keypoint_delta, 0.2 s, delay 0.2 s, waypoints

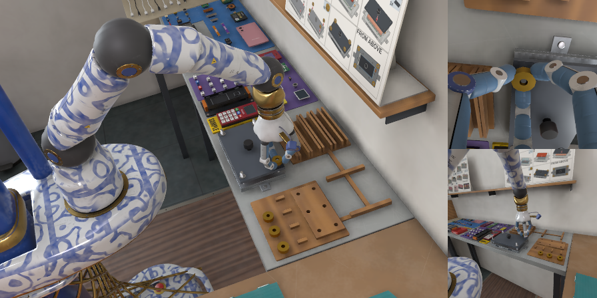R 0 788 789, 1 100 -1, -99 1 14, 19, tips 0 -16 146, 17 9 146, -15 9 146. Base. Camera 1695, -12 68 73, 99 17 0

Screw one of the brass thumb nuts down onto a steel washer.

R500500500472500481527500515t500511495i486492493m513492493 B500500500
